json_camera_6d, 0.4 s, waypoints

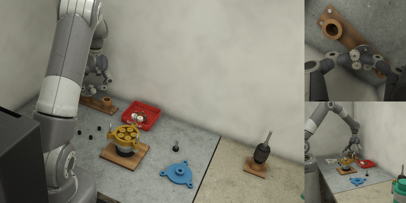R -254 -51 1371, -14 81 57, -95 6 -31, 19, tips 0 -22 158, 30 119 162, 0 20 160, -30 120 161. Camera 853, 11 -81 -58
{"arm": {"position": [-0.254, -0.051, 1.371], "rotation": [0.283, 0.583, -0.761, -0.949, 0.056, -0.310], "gripper": 0.019, "thumb": [0.000, -0.022, 0.158], "index": [0.030, 0.119, 0.162], "middle": [0.000, 0.020, 0.160], "ring": [-0.030, 0.120, 0.161]}}

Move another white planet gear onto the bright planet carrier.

{"arm": {"position": [-0.239, -0.063, 1.354], "rotation": [0.283, 0.583, -0.761, -0.949, 0.056, -0.310], "gripper": 0.019, "thumb": [0.000, -0.022, 0.158], "index": [0.030, 0.125, 0.157], "middle": [0.000, 0.020, 0.160], "ring": [-0.030, 0.125, 0.157]}}
